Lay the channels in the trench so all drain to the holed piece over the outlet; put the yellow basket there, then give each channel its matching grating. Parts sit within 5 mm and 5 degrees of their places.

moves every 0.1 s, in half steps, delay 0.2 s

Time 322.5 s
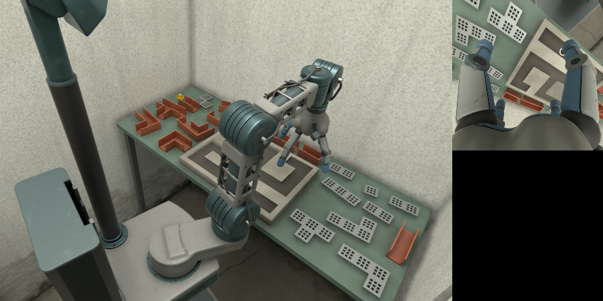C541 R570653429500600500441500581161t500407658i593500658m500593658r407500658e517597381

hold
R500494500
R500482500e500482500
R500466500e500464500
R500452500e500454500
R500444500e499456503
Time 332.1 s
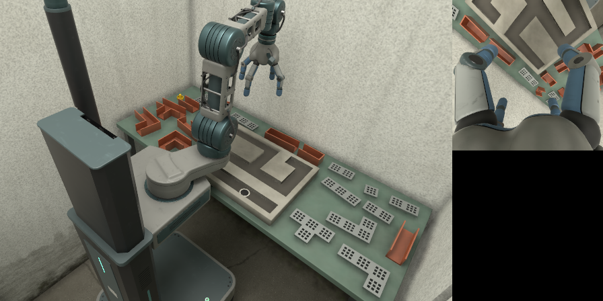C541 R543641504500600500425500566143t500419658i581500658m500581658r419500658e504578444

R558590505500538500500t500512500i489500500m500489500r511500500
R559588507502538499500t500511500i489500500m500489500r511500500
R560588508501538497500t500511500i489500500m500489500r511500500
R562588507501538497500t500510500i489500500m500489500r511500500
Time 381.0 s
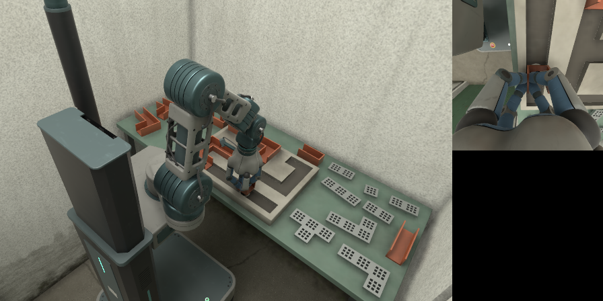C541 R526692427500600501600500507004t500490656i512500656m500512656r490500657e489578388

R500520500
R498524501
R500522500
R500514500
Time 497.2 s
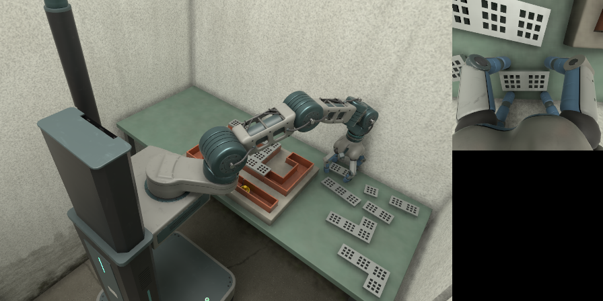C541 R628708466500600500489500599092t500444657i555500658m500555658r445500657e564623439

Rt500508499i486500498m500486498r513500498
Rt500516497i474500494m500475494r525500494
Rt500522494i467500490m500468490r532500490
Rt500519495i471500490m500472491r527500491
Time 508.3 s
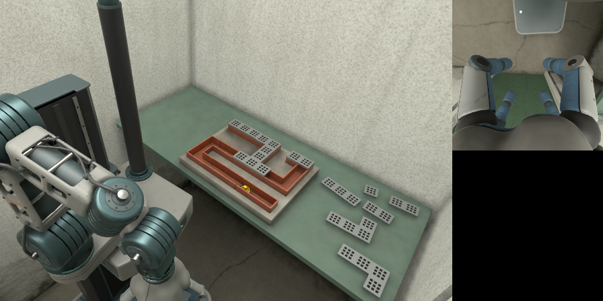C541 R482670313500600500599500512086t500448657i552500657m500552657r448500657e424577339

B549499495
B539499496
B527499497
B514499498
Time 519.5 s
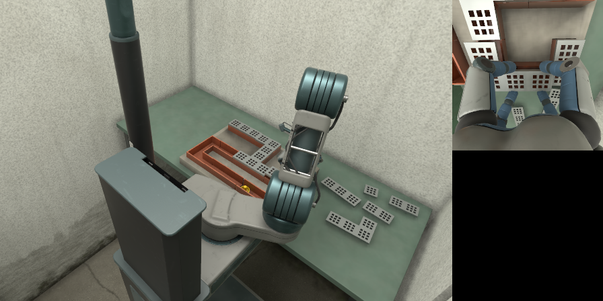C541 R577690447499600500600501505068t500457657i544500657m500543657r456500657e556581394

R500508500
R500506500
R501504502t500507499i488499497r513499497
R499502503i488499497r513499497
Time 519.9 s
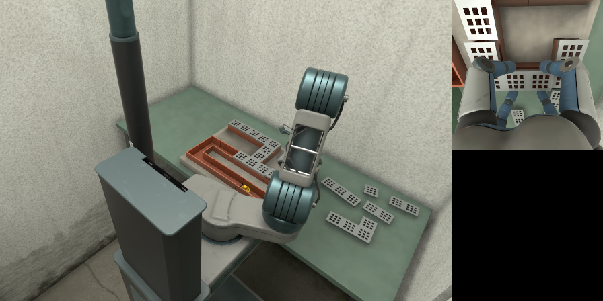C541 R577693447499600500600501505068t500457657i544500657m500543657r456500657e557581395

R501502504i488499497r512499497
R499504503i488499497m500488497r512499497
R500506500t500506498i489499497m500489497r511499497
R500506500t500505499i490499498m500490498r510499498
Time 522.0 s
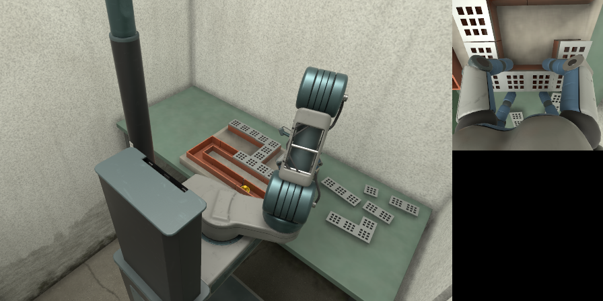C541 R577695447499600500600501505085t500448657i552500657m500552657r448500657e557582397

R500476500
R507470500499502498500
R519472497499504498500t500506500i494500500m500494500r506500500
R547482495500508500500t500512500i488500500m500488500r512500500
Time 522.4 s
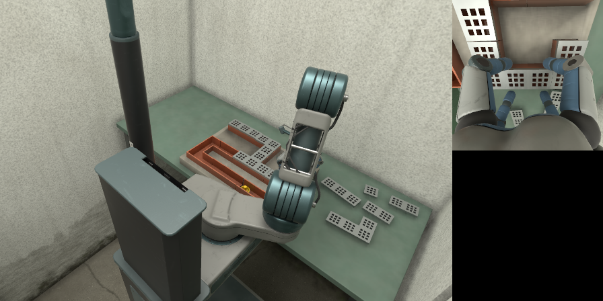C541 R577691447499600500600501505086t500448658i553500658m500553658r448500658e556581394

R576494491500514500500t500512500i487500500m500487500r512500500
R601500489500516500500t500503499i495500499m500495499r505500499
R614502488500516500500t500510498i485500496m500485496r516500496
R620500486500516500500t500504499i493500498m500493498r507500498
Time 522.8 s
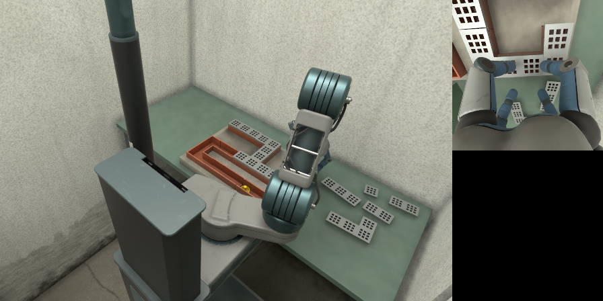C541 R589688446500600500600500497064t500459658i542500658m500541658r458500658e561582395

R621500488499516498500t500511497i484500495m500484495r515500495e556530513
R619500489501514497500t500497501i505500502m500505502r495500502
R620504486501514497500
R621514488501516497500i509500503m500509503
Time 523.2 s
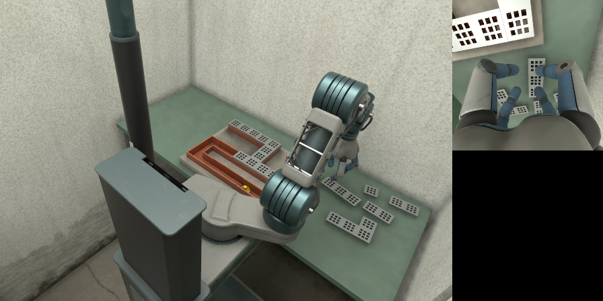C541 R615688443499600500599501486043t500467655i529500654m500529654r470500654e574588398

R618528490500516500500
R606548491500516500500
R590564492501514497500
R559554495501510497500
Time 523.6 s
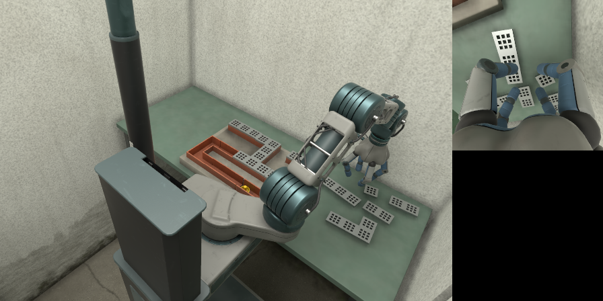C541 R640692441499600500597501475058t500462657i538500657m500538657r462500657e589599403

R529534498501506497500
R510514501
hold
hold
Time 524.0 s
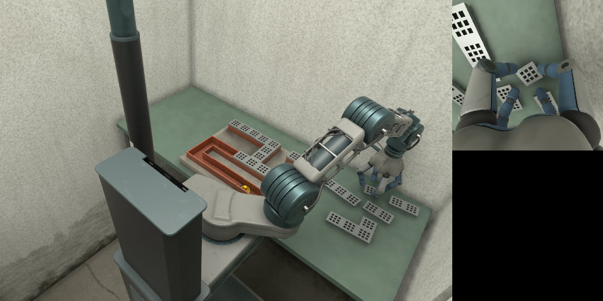C541 R651702439499600500595501468058t500462657i538500657m500538657r462500657e596606405

hold
hold
R499502503
R498506504499500498500
R499516503
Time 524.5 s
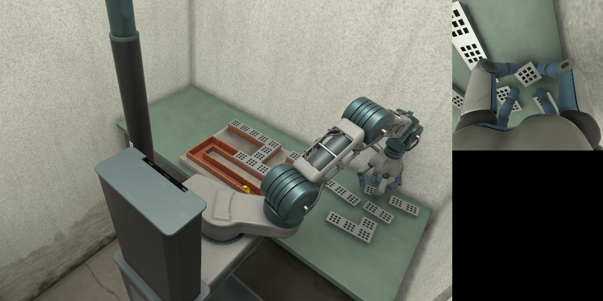C541 R651702440500600500595500468058t500462657i538500657m500538657r462500657e595606406

R498522501
R500524500
R500520500
R500514500
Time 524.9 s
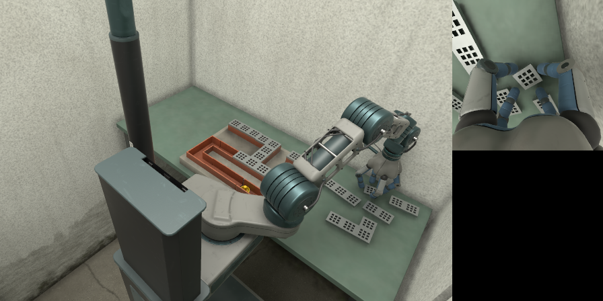C541 R651705440501600500595499468058t500462657i538500657m500538657r462500657e596608407

R501508502t500504500i495500500m500495500r505500500
hold
Rt500504500i495500500m500495500r505500500
Rt500504500i496500500m500496500r504500500
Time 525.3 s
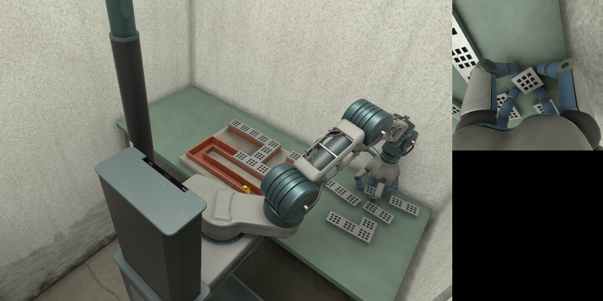C541 R651708440501600500595499468054t500463657i536500657m500536657r464500658e597608407

Rt500503499i494500498m500494498r506500498
Rt500507498i489500496m500489496r512500496
R499500498t500510497i484500494m500484494r516500494
R499488498
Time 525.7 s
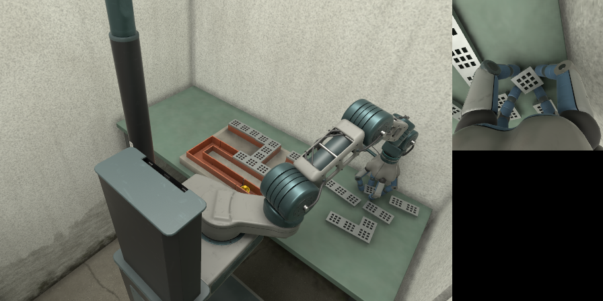C541 R651708440500600500595499468046t500467657i532500657m500532657r468500657e597608407

R494472499500498500500t500508497
R477448498500492500500e474470481
R455430496500484500500
R424424493500474500500
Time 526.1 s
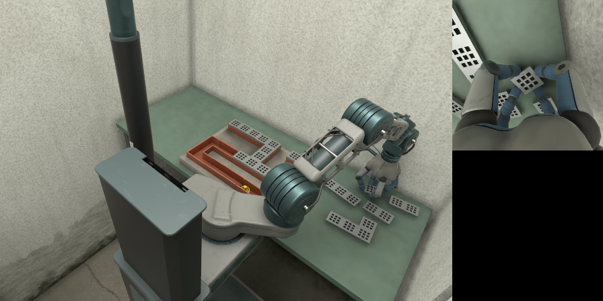C541 R650704440501600500595499469044t500468657i531500657m500531657r469500657e594605405

R397432493500466500500
R381456494499462503500
R377480492499462503500
R376496490499462503500
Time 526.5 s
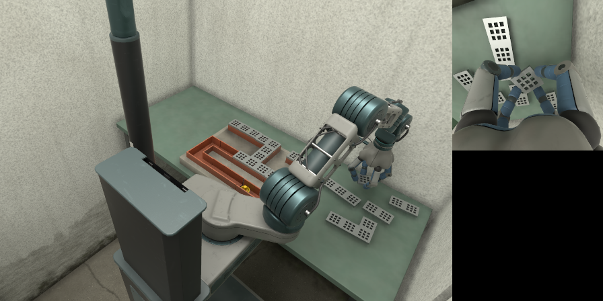C541 R633690439502600500599498489044t500468657i531500657m500531657r469500657e579591398

R375498491498462501500
R375500491498462501500
R375500491499462503500
R376500490499462503500
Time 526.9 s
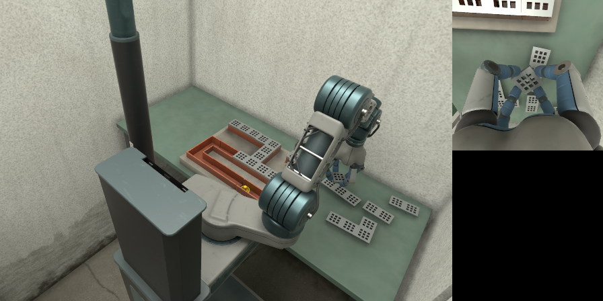C541 R606688437502600500599498517044t500468657i531500657m500531657r469500657e564583390

R376500490499462503500
R377500492499460503500
R376500493499460503500
R375500491499462503500
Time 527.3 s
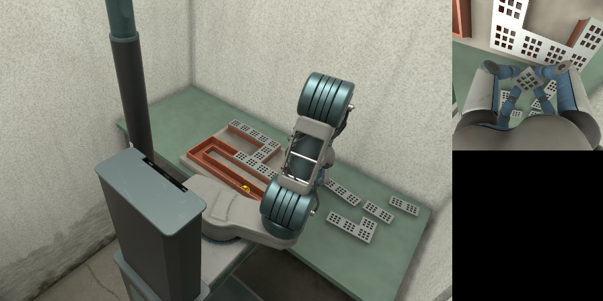C541 R580688435501600500590499544044t500468657i531500657m500531657r469500657e553579382

R377500492498462501500e474498471
R377500492498462501500e478500481
R377500492499462503500e485498491
R389502494499464503500
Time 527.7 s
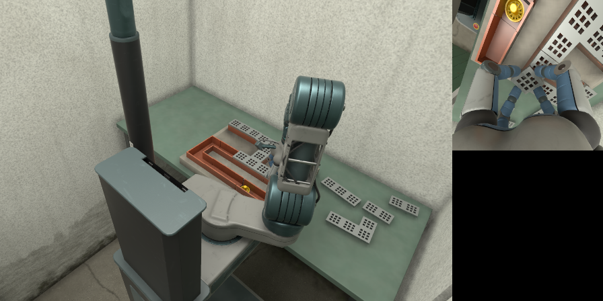C541 R554688433501600500574499568044t500468657i531500657m500531657r469500657e547578376

R406504495499468503500
R437510495499478503500
R467514497499488503500
R488512500
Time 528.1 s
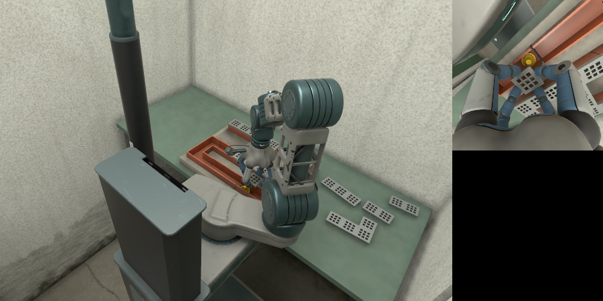C541 R532689431501600500555499583044t500468657i531500657m500531657r469500657e546577378

hold
R500500500
hold
hold
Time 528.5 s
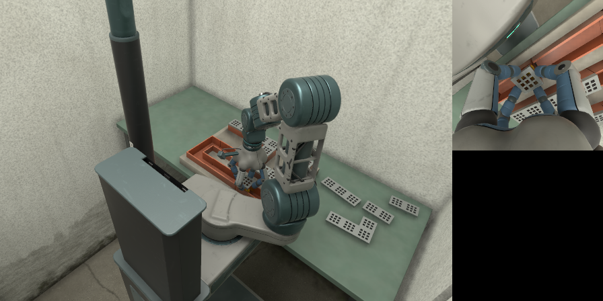C541 R530691431500600500552500585044t500468657i531500657m500531657r469500657e545577379

R499502503501504502500
R499506503501508502500
R498512501
R500518500
R500514500500502500500
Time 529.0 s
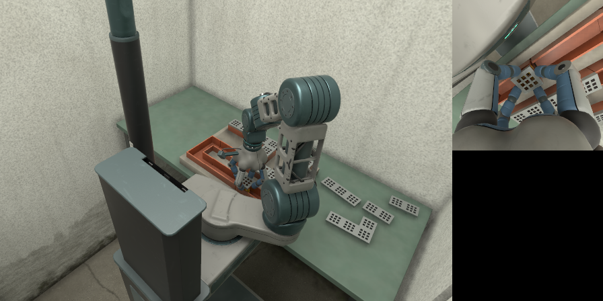C541 R530692431499600501555500583044t500468657i531500657m500531657r469500657e545578380

R500508500
hold
hold
hold
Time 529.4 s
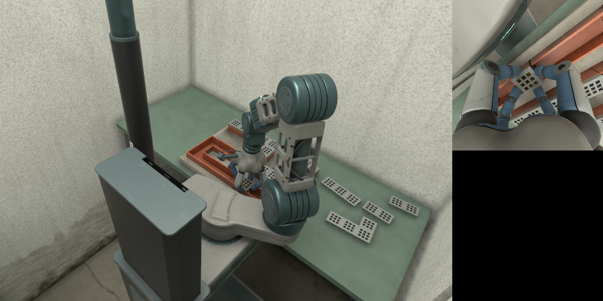C541 R530694431499600501556500583044t500468657i531500657m500531657r469500657e544578382

Rt500504499i493500498m500493498r508500498
Rt500501500i499500500m500501500r499500500
Rt500498500i502500500m500502500r498500500
Rt500496500i504500500m500503500r496500500
hold
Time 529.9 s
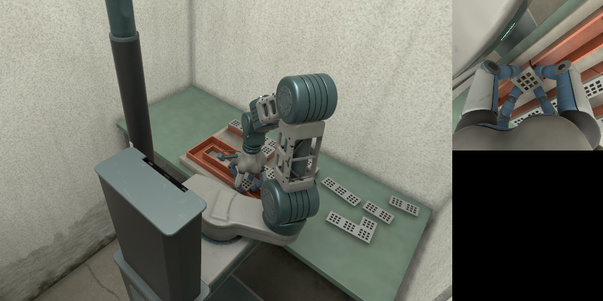C541 R530694431499600501556500583046t500468657i532500657m500532657r467500657e544578382

Rm500503500
Rt500499500i502500500r498500500
Rt500499500m500502500
R500494500m500502500
R503480501i501500500r499500500
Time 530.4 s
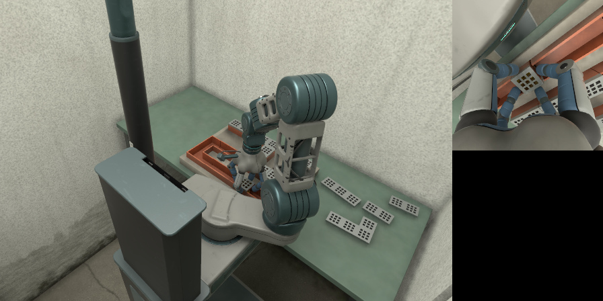C541 R530694431499600501556500583054t500464657i536500657m500536657r464500657e544578382

R513472498500496500500
R532470498500494500500t500499500
R560478497500490500500t500487500i513500500m500512500r487500500
R590490496500486500500t500484500i516500500m500516500r484500500e498502475
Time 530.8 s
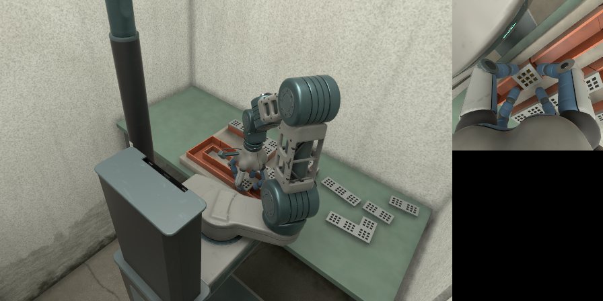C541 R532690431499600501555500584056t500463657i537500657m500537657r463500657e546577377

R611498495499484498500t500487500e497504488
R619500492499482498500
R621500495502482499500
R622500497502482499500
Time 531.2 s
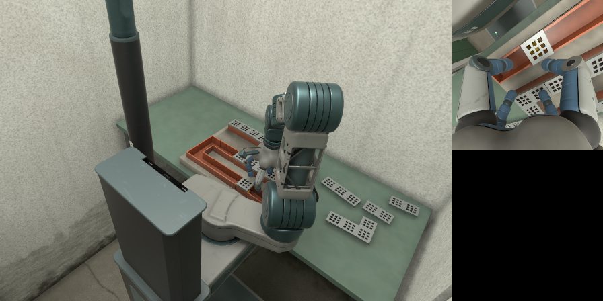C541 R551688430499600500546500589085t500448657i552500657m500552657r448500657e547578374

R623500494501482497500
R623502494501482497500
R623502494499482498500
R623500494499482498500
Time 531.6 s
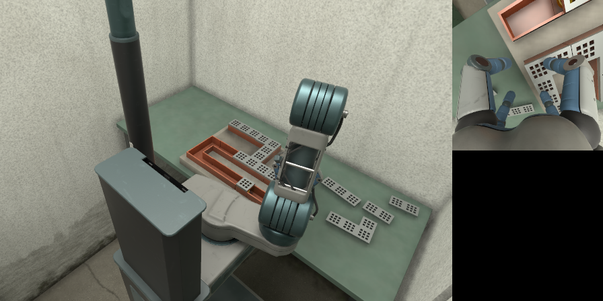C541 R577688429498600501533500594088t500447657i553500657m500553657r447500657e553579378

R623500494499482496500
R624500496499482496500
R622500497501482497500
R622500497501482497500
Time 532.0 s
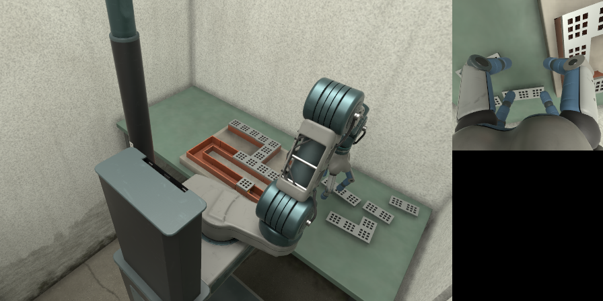C541 R603688427499600500520500598088t500447657i553500657m500553657r447500657e564583384

R622500497501482497500
R622500497501482497500
R621502500501482497500
R622502497501482497500
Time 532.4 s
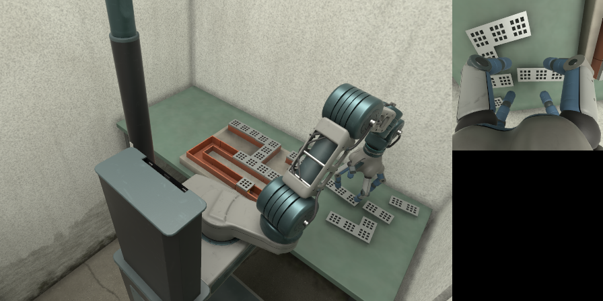C541 R629688425499600501507500600088t500447657i553500657m500553657r447500657e579591389

R622508497499482498500
R623520499499482498500
R615540501501482497500
R601560501501484497500
